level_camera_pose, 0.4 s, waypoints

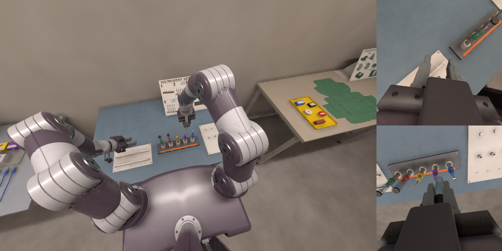R -10 653 430, 1 100 0, 97 -1 23, 18. L -349 711 340, 41 74 54, 80 -1 -60, 34. Base. Camera 890, 0 84 54, 100 0 0
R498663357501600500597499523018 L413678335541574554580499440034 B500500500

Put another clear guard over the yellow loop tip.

R482664350500600500597500523000
